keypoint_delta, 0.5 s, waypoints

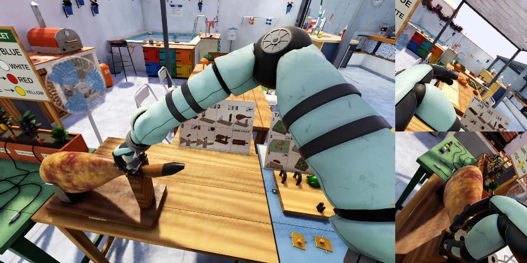R -201 396 341, 0 100 -1, -94 0 34, 16, tips 16 23 103, 21 47 102, 2 57 105. L -483 219 318, 95 6 30, 29 6 -95, 81, tips 12 18 99, 18 -97 100, 4 -98 101. Base. Head -21 34. Camera 677, 1 59 80, 100 -2 0

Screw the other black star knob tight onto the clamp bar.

R500500503482500500514500500t496522491i496495498m502488495 L500500502500500500500500500t500500500i500499500m499500500 B500500500 E500501
